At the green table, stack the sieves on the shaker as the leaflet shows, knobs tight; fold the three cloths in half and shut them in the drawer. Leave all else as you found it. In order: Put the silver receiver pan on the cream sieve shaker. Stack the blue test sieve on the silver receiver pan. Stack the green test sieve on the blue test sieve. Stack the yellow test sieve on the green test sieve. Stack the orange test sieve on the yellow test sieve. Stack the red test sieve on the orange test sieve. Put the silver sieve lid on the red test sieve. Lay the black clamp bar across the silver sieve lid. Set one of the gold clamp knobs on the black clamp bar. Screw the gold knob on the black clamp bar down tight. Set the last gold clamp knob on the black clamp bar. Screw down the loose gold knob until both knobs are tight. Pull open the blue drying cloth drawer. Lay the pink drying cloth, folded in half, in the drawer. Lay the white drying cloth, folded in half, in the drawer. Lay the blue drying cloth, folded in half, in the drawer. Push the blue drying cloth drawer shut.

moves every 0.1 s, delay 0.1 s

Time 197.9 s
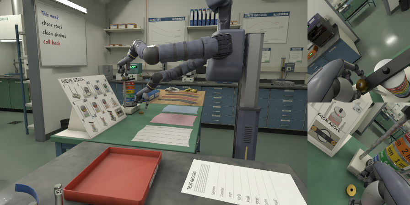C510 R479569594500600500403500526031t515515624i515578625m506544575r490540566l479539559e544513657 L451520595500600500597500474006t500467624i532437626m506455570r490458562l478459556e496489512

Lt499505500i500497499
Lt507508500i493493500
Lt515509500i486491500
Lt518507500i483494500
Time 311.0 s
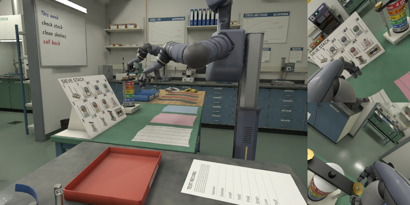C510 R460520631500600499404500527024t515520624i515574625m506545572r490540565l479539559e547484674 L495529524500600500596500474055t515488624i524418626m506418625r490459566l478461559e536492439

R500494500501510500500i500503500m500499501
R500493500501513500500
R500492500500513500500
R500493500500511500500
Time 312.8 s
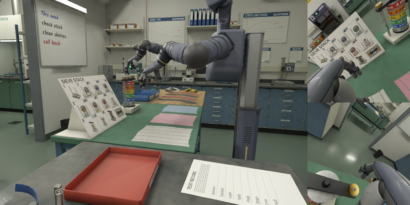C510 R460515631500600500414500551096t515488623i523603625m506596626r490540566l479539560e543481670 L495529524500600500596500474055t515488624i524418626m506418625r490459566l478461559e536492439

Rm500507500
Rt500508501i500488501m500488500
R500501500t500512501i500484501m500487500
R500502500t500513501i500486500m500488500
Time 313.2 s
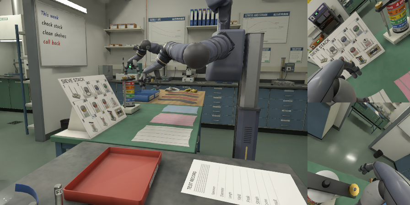C510 R460515631500600500414500551096t515489623i523602625m506602625r490540566l479539560e543481670 L495529524500600500596500474055t515488624i524418626m506418625r490459566l478461559e536492439

R500503500t500513500i500489500m500488500
R500503500t500513500i500488500m500488500
R500503500t500513500i500494500m500489500
R501503500t500505500i500495500m500495500
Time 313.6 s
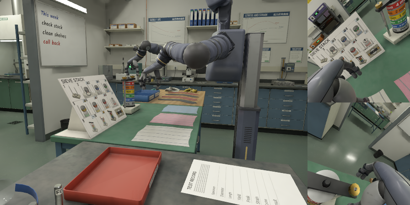C510 R460517631500600500414500551062t515507624i523584625m506584625r490540566l479539560e543482670 L495529524500600500596500474055t515488624i524418626m506418625r490459566l478461559e536492439

R501503500t500504500m500497500
R500504500t500501500i500499500m500499500
R500504500500501499500t500506500i500497500m500496500r500500498l500500499
R500503500t500501500i500499500m500499500r499500500l501500500
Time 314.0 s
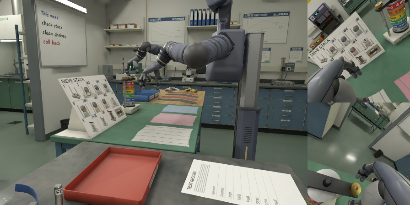C510 R460518631500600500414500551050t515514624i523579625m506579625r490540566l479539560e544483670 L495529524500600500596500474055t515488624i524418626m506418625r490459566l478461559e536492439

R500503500t500506500i500496500m500497500r500500499l500500499
R500503501t499499500i500501500m500502500r500500501l500500501
R500502501
hold
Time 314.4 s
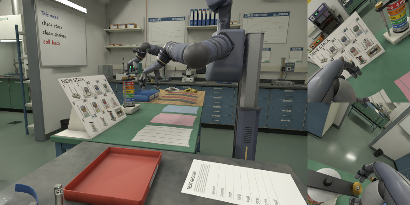C510 R460520631501600500415501552043t515518624i523577625m506576625r490540565l479539559e543483670 L494529524500600500596500474055t515488624i524418626m506418625r490459566l478461559e536492439

Rt500499500
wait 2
Rt500508500i500492500m500492500
Rt500512500i500488500m500488500
Rt500512500i500488500m500488500
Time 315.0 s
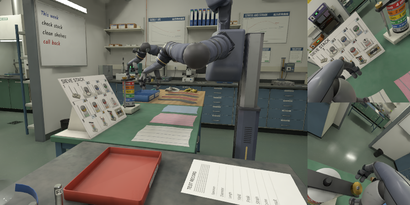C510 R460520631501600500415501552040t515519624i523574625m506574625r490540566l478539560e543483670 L495529524500600500596500474055t515488624i524418626m506418625r490459566l478461559e536492439

Rt500511500i500489500m500489500
Rt500501499i500500499m500500499
Rt501509497i499498498m500497497r500500498l500500498
Rt502518494i499494497m500493496r500500497l501500497
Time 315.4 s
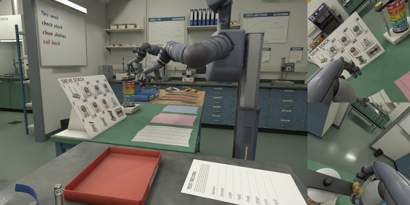C510 R460520631501600500415501552027t515525625i524566625m506567626r490540566l478539560e543483670 L495529524500600500596500474055t515488624i524418626m506418625r490459566l478461559e536492439

Rt502521494i499492498m500491497
Rt501518495r500500497l501501497
Rt500514497i499494499m499493498r500500497
Rr500500497l501500498
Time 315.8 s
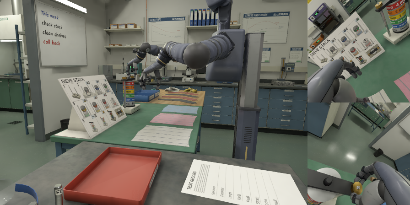C510 R460520631501600500415501552024t516527624i523566625m507567625r490540562l479539556e543483670 L495529524500600500596500474055t515488624i524418626m506418625r490459566l478461559e536492439

Rr500500497l500500498
Rl500500498
Rr500501497l500500498
hold
Rl500501498
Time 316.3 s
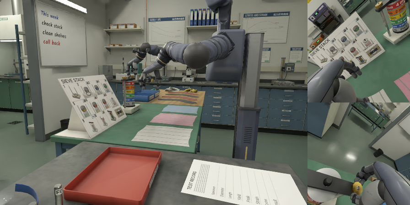C510 R460520631501600500415501552024t515527624i523566625m506566625r490541558l479540553e543483670 L495529524500600500596500474055t515488624i524418626m506418625r490459566l478461559e536492439

Rr499501498
R500500500501501500500
R500500500501503501500
R500500501500505500500t500514496r500502499l500501499
R501500501500506500500t501516495
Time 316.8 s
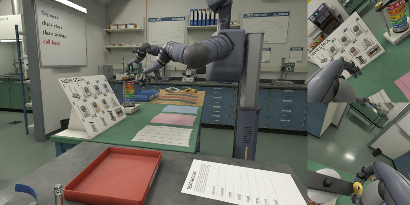C510 R460520631500600501416500555024t515527624i523566625m506567625r490542556l478541551e543483669 L495529524500600500596500474055t515488624i524418626m506418625r490459566l478461559e536492439

R500500501500506500500t501515496l500501500
R500500501500506500500t502516495i499493498m500492497
R501500501500506500500t503519494i499492498m500490496
R501500501500506500500t503521494i499491498m500489496
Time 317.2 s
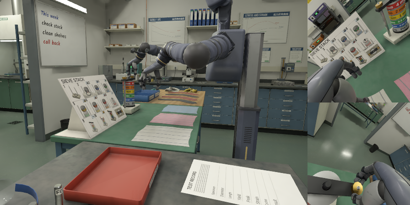C510 R460520631500600500422500562024t513527624i523565625m506567625r490543556l478542551e542483667 L495529524500600500596500474055t515488624i524418626m506418625r490459566l478461559e536492439

R501499501500506500500
R501499501500506500500t504520494
R501500501500506500500
R501500501500506500500
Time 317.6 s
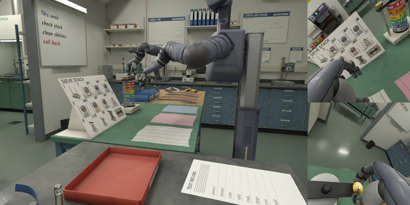C510 R460520631500600500427500569023t512527624i524564625m507567625r490543556l478542551e541483666 L494529524500600500596500474055t515488624i524418626m506418625r490459566l478461559e536492439

R501500501500504500500t506521494
R501500501500502499500
hold
R501500501500501500500t508521493
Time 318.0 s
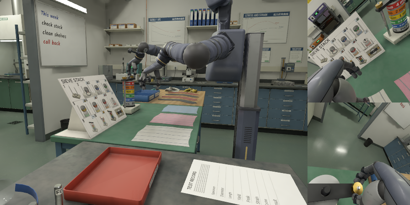C510 R460520631500600500430500572023t512527624i524564625m507567625r490543556l478542551e540483665 L494529524500600500596500474055t515488624i524418626m506418625r490459566l478461559e536492439

hold
hold
R501500501500502500500t509525492i498491497m499486495
R501500501500504500500t509526491i498490496m499486494
